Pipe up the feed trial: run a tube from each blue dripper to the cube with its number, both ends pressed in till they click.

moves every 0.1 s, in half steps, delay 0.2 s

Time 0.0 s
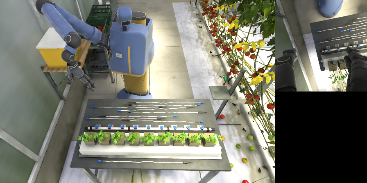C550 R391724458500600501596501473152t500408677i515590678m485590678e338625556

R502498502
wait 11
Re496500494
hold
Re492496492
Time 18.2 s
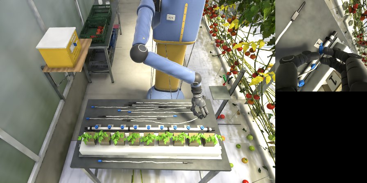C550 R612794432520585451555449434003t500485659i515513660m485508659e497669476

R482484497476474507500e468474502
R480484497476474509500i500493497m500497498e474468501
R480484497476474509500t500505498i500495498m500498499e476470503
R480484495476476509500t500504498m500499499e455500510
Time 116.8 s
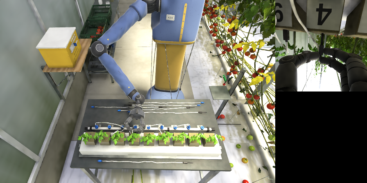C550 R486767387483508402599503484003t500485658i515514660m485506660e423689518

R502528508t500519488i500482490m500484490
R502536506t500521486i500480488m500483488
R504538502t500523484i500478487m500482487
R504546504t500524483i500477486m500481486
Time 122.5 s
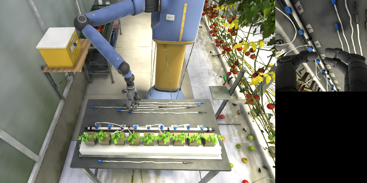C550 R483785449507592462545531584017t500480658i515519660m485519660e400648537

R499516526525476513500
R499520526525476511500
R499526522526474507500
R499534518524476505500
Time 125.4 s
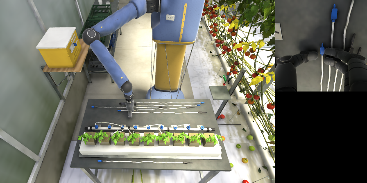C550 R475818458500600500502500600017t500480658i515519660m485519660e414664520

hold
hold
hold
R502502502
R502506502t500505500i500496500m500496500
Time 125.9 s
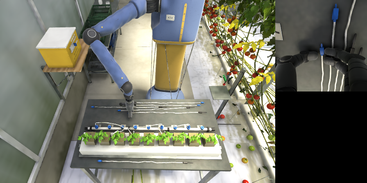C550 R475818458500600500502500600017t500480658i515519660m485519660e415663519

hold
Rt500505500m500496500
Rt500504500i500496500m500495500
Ri500496500
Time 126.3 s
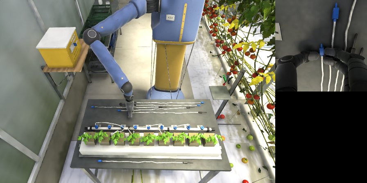C550 R475819458500600500502500600011t500483658i515517660m485517660e415664519

R502502500t500498500i500501500m500495500
Ri500501500m500495500
Rm500495500
Rm500495500
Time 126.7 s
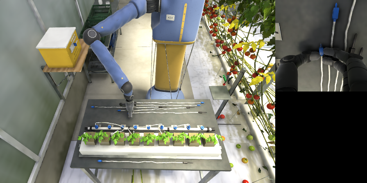C550 R475819458500600500502500600007t500485659i515515660m485514660e415664519

Rm500495500
Rm500495500
Rm500495500
Rt500503499i500499500m500499499
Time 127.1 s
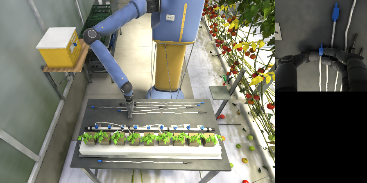C550 R475819458501600500502500600008t500483658i515515660m485510660e415664519

Rt500505498i500497499m500498498
Rt500507497i500495498m500496497
hold
hold
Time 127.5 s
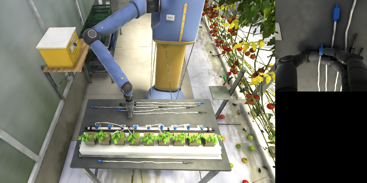C550 R475819458501600500502500600006t500484658i515515659m485509660e415664519

R502486502
R504470500
R506458500i500496499m500497499
R508448498496504500500t500502499i500497499m500498499
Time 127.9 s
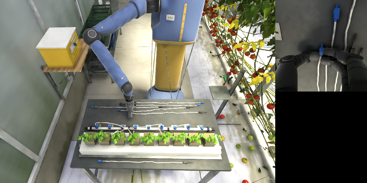C550 R475818458500600500502500600004t500485658i515515659m485508659e415663519

R512442497488512497500m500499500
R518444497480520495500i500497499m500498499
R520452497476522493500t500502499
R522460495474524493500e466498544
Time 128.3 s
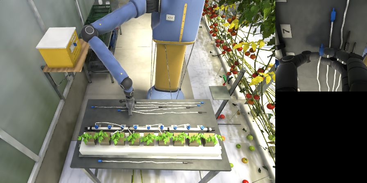C550 R477808457501600495506504600005t500485658i515515660m485509660e411658523

R522466493474524491500t500503499e470502543
R527468489475522489500t500502499
R531470489477522489500t500503499
R531472489477524487500m500497499
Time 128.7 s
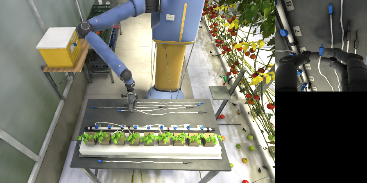C550 R481799455504597476525522594005t500485658i515515660m485509660e404657532

R533476488475522485500t500504498i500496498m500497498
R533478486475520485500m500496498
R533480486475520485500t500505498i500495498
R533484484475520483500m500495498
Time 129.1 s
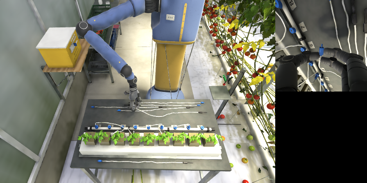C550 R488793452508591458544535583005t500485658i515515660m485509660e399660539

R535486482475520481500t500505498i500494498e489532525
R533486480475518481500
R533486480475518479500t500506497
R531486478475518479500
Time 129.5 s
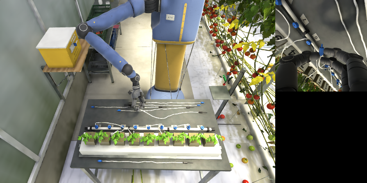C550 R495789447511580441561541568004t500485658i515515660m485508660e397667544

R529488475475516479500
R529488473475514477500m500495497
R529490473475514477500
R527492471475514477500
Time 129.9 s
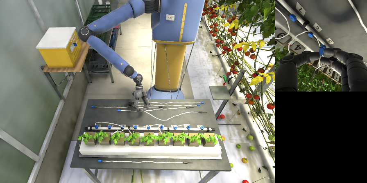C550 R502786441513567427576541551003t500485658i515515660m485508660e397676547

R526496469475512475500
R524500467473510475500e524558491
R522502465473510475500
R520506463475510475500
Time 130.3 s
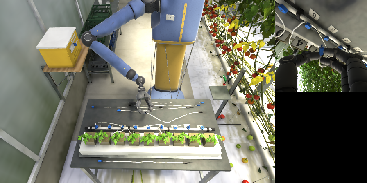C550 R508784434515552416588532536003t500485658i515515660m485508660e400687547

R516510465475508473500
R514514465475508473500
R512522463475506475500
R510530462479504477500e547564482
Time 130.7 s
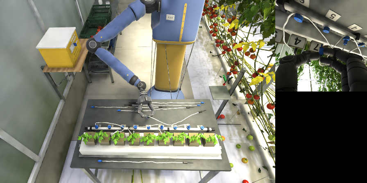C550 R511785425517533407595518524003t500485658i515515660m485508660e407700544

R507532470485502485500e541548482
R505530478492502494500t500505498m500496498
R505528488t500504498i500495498
R504522496498500500500t500502499i500497499m500498499
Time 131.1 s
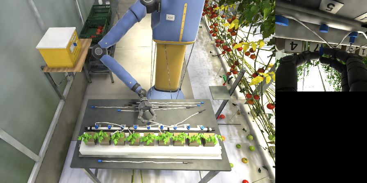C550 R513790417518517403598505519003t500485658i515515660m485508660e416713541

R502512500
Rt500503499
hold
hold
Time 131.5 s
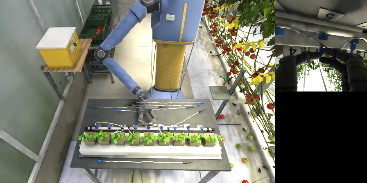C550 R513796415518515403598504519004t500485658i515515661m485508660e419717540

hold
hold
hold
hold
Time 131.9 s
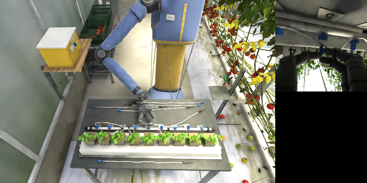C550 R513796415518515403598504519004t500485658i515515661m485508660e419717540

R502504504496500498500
R502512504494500496500
R502512504i500496498
R502510504498500500500
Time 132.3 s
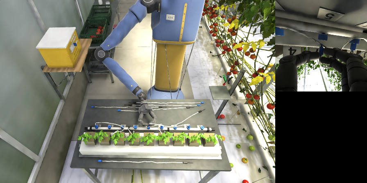C550 R513796415518514403598504519004t500485658i515515661m485508660e420718540

R502506506
R502504508
Rt500504498m500497498
Rt500505498i500495498m500496498
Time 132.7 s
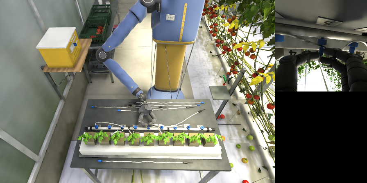C550 R513799416518512402598503519004t500485659i515515661m485508660e421720541

Rt500506497i500495497
Ri500494497m500496498
Rt500507497m500495498
Rt500508496i500493496m500494497
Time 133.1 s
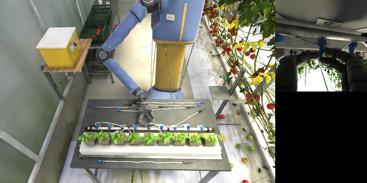C550 R513799416518512402598503518004t500485659i515515661m485508660e421720541

Rt500515491i500487493m500488493
R502500502t500523484i500480488m500482488
R502506502t500525481i500477486m500480486
R502514504t500524482e508508494
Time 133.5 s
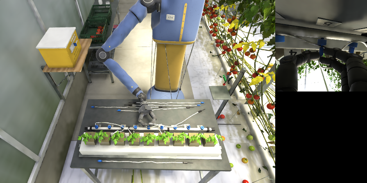C550 R513799416518512402598503518002t500486658i515515660m485507660e421720541

R502524504e512512497
R500530504m500482488e512516501
R500534508e512516501
R498534506
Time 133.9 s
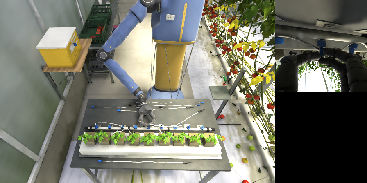C550 R513800416518512402598502518000t500488657i515514660m485505659e422721540

hold
Rt500523484
R500518506
R500502506
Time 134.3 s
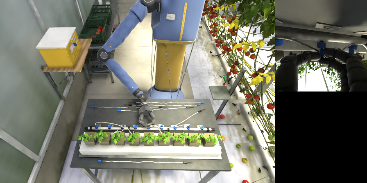C550 R513801416518512402598502518000t500488657i515514660m485505659e423721540

R500498506
hold
hold
hold
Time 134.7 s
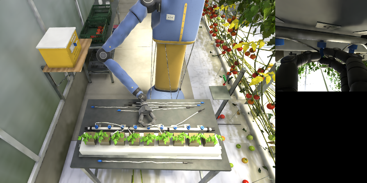C550 R513800416518513402598502518000t500488657i515514660m485505659e422721540

hold
hold
hold
hold
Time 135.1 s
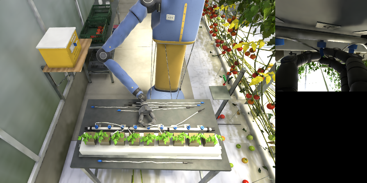C550 R513800416518512402598502518000t500488657i515514660m485505659e422721541

hold
hold
hold
hold
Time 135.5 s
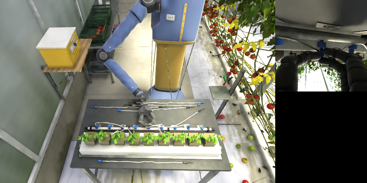C550 R513800416518512402598502518000t500488657i515515660m485505659e422721541

hold
hold
hold
hold
